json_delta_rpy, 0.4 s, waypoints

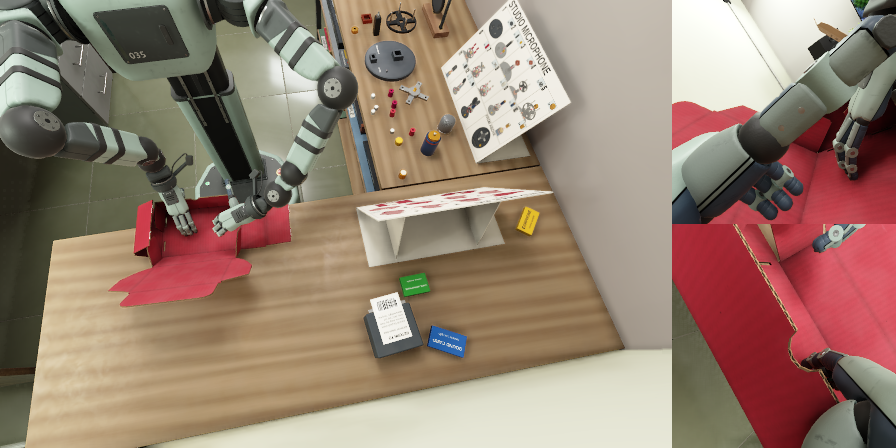R 348 -73 806, -9 -2 -100, 98 18 -9, 81, tips 11 -31 89, 18 110 90, 3 112 91, -10 111 88. L 436 45 875, -13 -51 -85, -44 80 -41, 37, tips 103 -2 27, 18 -52 105, 3 -51 105, -11 -53 102. Base. Camera 830 279 1754, -36 8 -93, 19 98 2

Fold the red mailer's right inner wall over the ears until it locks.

{"right": {"position": {"x": -2.0, "y": -1.0, "z": -4.7}, "rotation": {"roll": -0.3, "pitch": 2.0, "yaw": -0.2}, "thumb": {"thumb_x": 2.2, "thumb_y": 0.0, "thumb_z": 1.0}, "index": {"index_x": -0.2, "index_y": -0.7, "index_z": 0.6}, "middle": {"middle_x": -0.7, "middle_y": -7.6, "middle_z": 4.8}, "ring": {"ring_x": -0.1, "ring_y": -0.8, "ring_z": 0.6}}, "left": {"position": {"x": 21.1, "y": 1.3, "z": -6.0}, "rotation": {"roll": -10.1, "pitch": 2.9, "yaw": -9.1}, "thumb": {"thumb_x": -0.6, "thumb_y": 1.2, "thumb_z": -1.0}, "index": {"index_x": -0.7, "index_y": 0.4, "index_z": -0.2}, "middle": {"middle_x": 0.1, "middle_y": 0.4, "middle_z": -0.2}, "ring": {"ring_x": 0.0, "ring_y": -0.1, "ring_z": 0.0}}, "base": {"forward": 0.1, "left": 0.0, "turn_left": 0.0}}
